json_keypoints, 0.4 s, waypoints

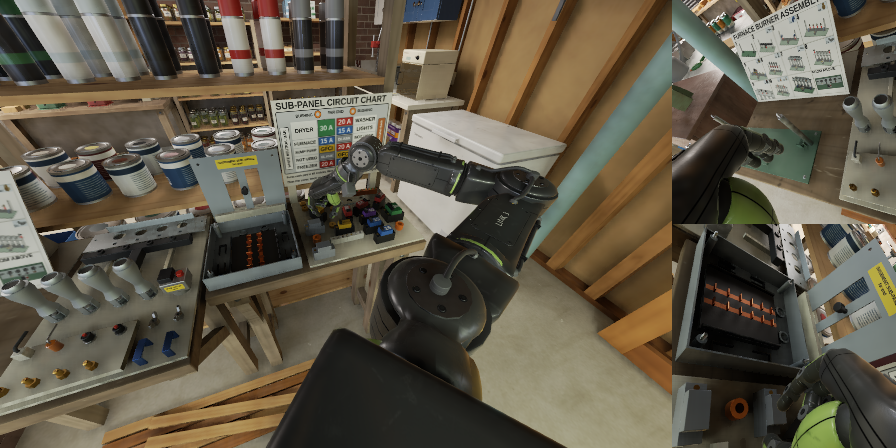R 341 -513 960, 4 -13 -99, 96 27 0, 13, tips 15 27 123, 16 65 124, 6 44 73, -10 40 65, -21 39 58. L 574 137 1146, 0 0 -100, -100 0 0, 96, tips 15 12 123, 21 -106 124, 4 -106 125, -13 -107 122, -28 -104 102. Base. Head -61 40. Camera 62 -77 1356, 37 -67 -64, -88 -48 0
{"right": {"points": [336.5, -497.7, 1079.3, 325.1, -517.1, 960.3, 356.5, -508.4, 960.3], "thumb": [15.3, 27.0, 123.0], "index": [16.1, 65.5, 123.8], "middle": [6.1, 43.7, 73.1], "ring": [-9.6, 40.4, 64.8], "little": [-21.4, 39.1, 58.5]}, "left": {"points": [574.1, 137.4, 1266.0, 515.8, 137.4, 1146.1, 631.8, 137.5, 1145.8], "thumb": [15.0, 12.0, 123.1], "index": [21.1, -105.6, 124.2], "middle": [4.0, -106.2, 125.3], "ring": [-12.6, -106.9, 121.5], "little": [-28.2, -104.4, 102.2]}, "base": [0.0, 0.0, 0.000], "head": [-1.066, 0.697]}

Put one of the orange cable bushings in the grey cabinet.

{"right": {"points": [355.2, -473.7, 1057.0, 340.3, -496.2, 938.2, 380.6, -484.7, 938.4], "thumb": [15.4, 21.0, 124.0], "index": [15.1, 72.5, 124.8], "middle": [6.1, 43.7, 74.1], "ring": [-9.7, 39.6, 65.9], "little": [-20.6, 39.1, 59.0]}, "left": {"points": [574.1, 137.3, 1265.7, 515.8, 137.1, 1145.8, 631.8, 137.2, 1145.5]}, "base": [0.7, 0.0, 0.000]}
